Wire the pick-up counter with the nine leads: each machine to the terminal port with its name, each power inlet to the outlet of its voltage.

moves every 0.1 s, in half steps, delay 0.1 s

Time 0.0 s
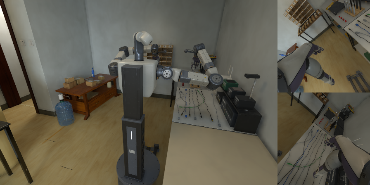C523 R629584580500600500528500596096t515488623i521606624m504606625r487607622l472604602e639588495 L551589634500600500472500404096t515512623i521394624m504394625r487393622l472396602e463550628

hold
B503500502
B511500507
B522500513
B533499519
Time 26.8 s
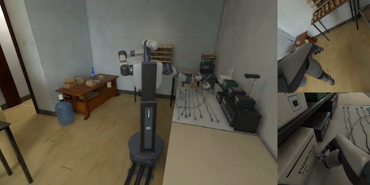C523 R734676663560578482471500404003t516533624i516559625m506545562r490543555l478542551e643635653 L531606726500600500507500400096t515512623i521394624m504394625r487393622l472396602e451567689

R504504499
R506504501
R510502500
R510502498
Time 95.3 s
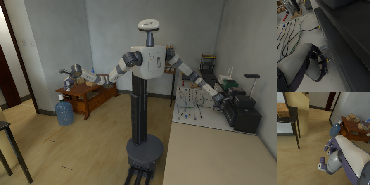C523 R350615518476594477431500572011t517528606i517566608m507543574r490540566l479539559e428612565 L699681546534594492476500403000t518465606i519444608m507455562r490456555l477458550e640607593

L509500496
L509500496
Lt503484490i503516489r500501501
Lt504481488i504519486
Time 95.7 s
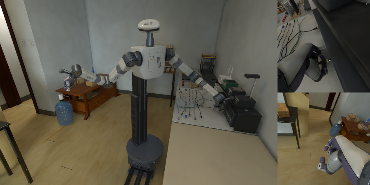C523 R350615518476594477431500572011t517528606i517566608m507543574r490540566l479539559e428612565 L701681546533594492476500403000t517465606i519444608m507455562r490456555l477458550e640607592

Lt505477485i505521483
Lt505475482i506524480
L504498499t506472479i507526477
Lt506470476i508528474
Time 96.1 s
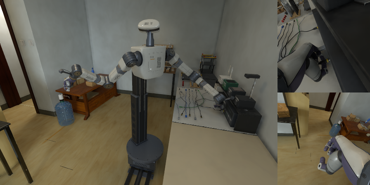C523 R350615518476594477431500572011t517528606i517566608m507543574r490540566l479539559e428612565 L701681546533594491475500403000t517464606i519444608m507455562r490457556l477458550e640607591

L506498499
L510498498
L513498495
L517498494
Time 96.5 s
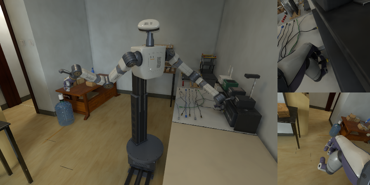C523 R350615518476594477431500572011t517528606i517566608m507543574r490540566l479539559e428612565 L701681546533594491475500403000t517463606i518443608m507455562r490457556l477458550e640607591

L519498494
L519498494
L517496494
hold
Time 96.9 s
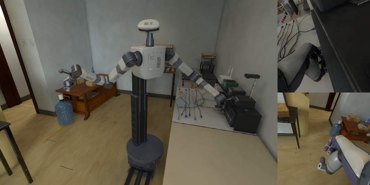C523 R350615518476594477431500572011t517528606i517566608m507543574r490540566l479539559e428612565 L703681545533594492475500403000t517462606i518443608m507455562r490457556l477458550e640607589

hold
L509496496
L506496499
L500498500
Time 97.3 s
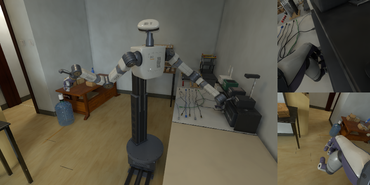C523 R350615518476594477431500572011t517528606i517566608m507543574r490540566l479539559e428612565 L703681545533594492475500403000t516462606i518442608m507455562r490457556l477458550e640607589

L496498501
L494498501
hold
hold
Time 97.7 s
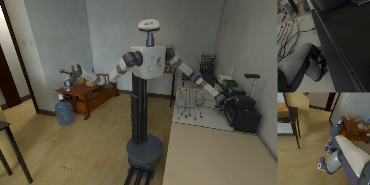C523 R350615518476594477431500572011t517528606i517566608m507543574r490540566l479539559e428612565 L702681545533594491475500403000t518462606i518443608m507455562r490457556l477458550e640607590

hold
L498498500
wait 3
Lt504473480i507527477
Lt501487492i503515492
Lt500501500i500501500
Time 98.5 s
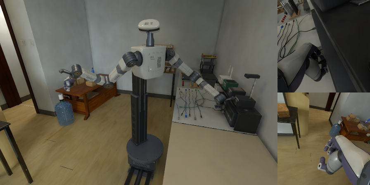C523 R350615518476594477431500572011t517528606i517566608m507543574r490540566l479539559e428612565 L702681545533594491475500403000t518462606i518443608m507455562r490457556l477458550e640607590

Lt500503500i500497500
Lt500504500i499495500
L500502500t500509501i499491499m500501504r500501502l500501501
Li499493499m500501506r500501504l501502505
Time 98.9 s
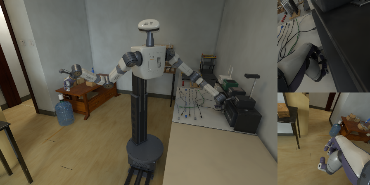C523 R350615518476594477431500572011t517528606i517566608m507543574r490540566l479539559e428612565 L702681545533594491475500403004t518466606i518439609m507455562r490457556l477458550e640607590

Lt500504500i500497499m500500507l501501504
Lm500500506r500502506l501501506
Lm500500506r500501505
Lr500499503l501501504
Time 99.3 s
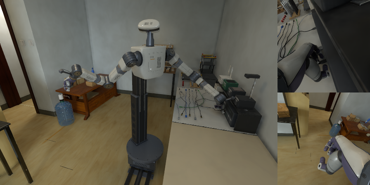C523 R350615518476594477431500572011t517528606i517566608m507543574r490540566l479539559e428612565 L702681545533594491475500403012t518472607i518434608m507456571r490459562l478460556e640607590

Lr500500502
hold
L498494500
L494488501r500501501
L487478505
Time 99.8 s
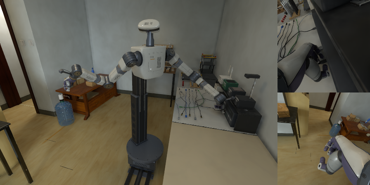C523 R350615518476594477431500572011t517528606i517566608m507543574r490540566l479539559e428612565 L702681545533594491475500403012t518472606i518434607m507456574r490459565l479461559e640607590

L479466506r500500501
L483470506e499504525
Le484522509
L498498500e471536498
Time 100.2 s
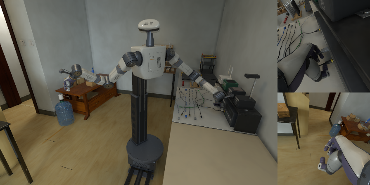C523 R350615518476594477431500572011t517528606i517566608m507543574r490540566l479539559e428612565 L698675546533594491475500403012t518472606i518434607m507456574r490460566l479461559e640608595

L500500498e466538493
Le463536489
Le463536487
Le462536485
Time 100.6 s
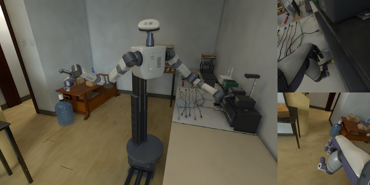C523 R350615518476594477431500572011t517528606i517566608m507543574r490540566l479539559e428612565 L698675546533594491475500403012t518472606i518434607m507456574r490460566l479461559e632615594

Le461534481
Le459530478
Le458528474
Le458526472
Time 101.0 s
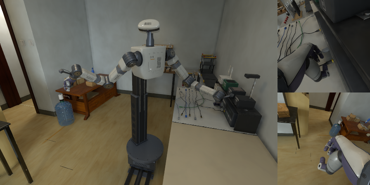C523 R350615518476594477431500572011t517528606i517566608m507543574r490540566l479539559e428612565 L698675546533594491475499403012t518472606i518434607m507456574r490460566l479461559e627620591

Le459522468
Le458518466
Le458516464
L498500500e460514465
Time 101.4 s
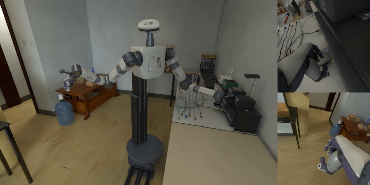C523 R350615518476594477431500572011t517528606i517566608m507543574r490540566l479539559e428612565 L698675546533594491475499403012t518472606i518434607m507456574r490460566l479461559e616626582

L483484506502504500500t500496499i500503499r500500499e465518497
L466468513502510500500t500499500i500501500r499500500
L457468519500520498500t500495498i501505498m500500499r500500499l500500499
L459476519498532498500t500501501i500500501m499500501r500500501l500500501e458530562
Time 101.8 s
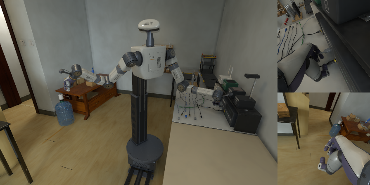C523 R350615518476594477431500572011t517528606i517566608m507543574r490540566l479539559e428612565 L695672547532594491472500404009t518470606i518436607m507456574r490460566l479461559e611629583

L463482518500538498500t500501501e456526566
L464484515500540498500l500500501e463520571
L467488517500540498500t500501500
L467492517498540498500
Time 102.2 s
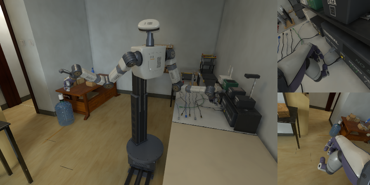C523 R350615518476594477431500572011t517528606i517566608m507543574r490540566l479539559e428612565 L687667550530594482450500413009t518470607i518436608m506456574r490460567l478461560e602634597

L465498519498540498500
L465502519498540500500
L467502519500540500500
L467502517498540498500e484488583
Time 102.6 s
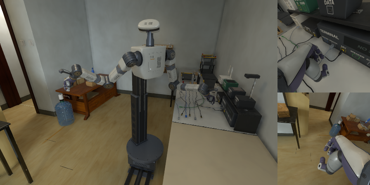C523 R350615518476594477431500572011t517528606i517566608m507543574r490540566l479539559e428612565 L680666554525593473428500431009t518470606i518436608m506456575r490460567l478461560e596635613

L467504517498540498500e489482584
L467504517498540500500e491476584
L467502517498540500500e492470581
L467502517498540500500
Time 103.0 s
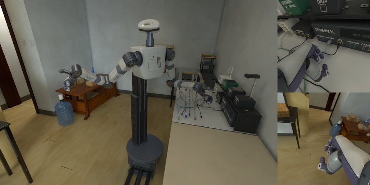C523 R350615518476594477431500572011t517528606i517566608m507543574r490540566l479539559e428612565 L672667557515593466409500458009t518470606i518436608m506456575r490460567l478461560e593630634

L467502517498540498500
L467504517498540498500
L467504517498540500500
L469502517498540500500
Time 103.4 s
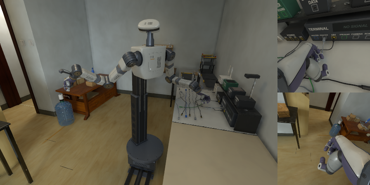C523 R350615518476594477431500572011t517528606i517566608m507543574r490540566l479539559e428612565 L664668561506592462401500485009t518470606i518436608m506456575r490460567l478461560e593622648

L469502517498540500500e524440567
L467502517498540500500
L466502515496540501500
L466502515496540501500
